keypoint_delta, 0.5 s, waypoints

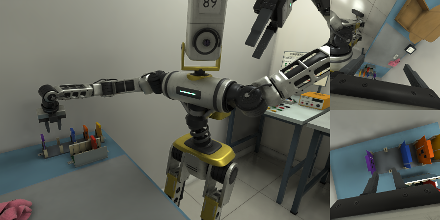R -540 416 887, -21 93 30, 82 -1 57, 38. L 215 13 494, -38 92 -7, -51 -27 -82, 110. Base. Camera 561, 0 33 94, 100 -1 0

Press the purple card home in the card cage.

R445526488473478530473480531 L500500500 B500500500
